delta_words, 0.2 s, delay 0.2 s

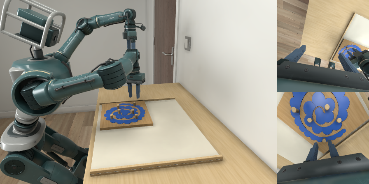R -31 376 928, 1 100 0, -91 1 41, 32. L -48 186 1162, 0 100 0, 25 0 -97, 110. Base. Camera 460, -1 36 93, 100 3 0

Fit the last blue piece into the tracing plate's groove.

R left 3 up 69 near 46 tipaway 0 L right 0
